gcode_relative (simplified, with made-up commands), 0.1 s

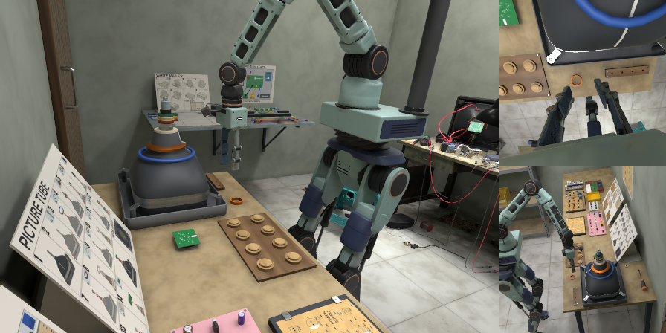R 449 -107 134, -1 0 -100, 13 -99 0, 55. Base. Camera 857 801 480, -44 -83 -34, -89 45 6

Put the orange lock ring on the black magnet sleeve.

G91 G1 X-4.3 Y7.1 Z-19.0 A0.0 B0.1 C-0.5 S55.2
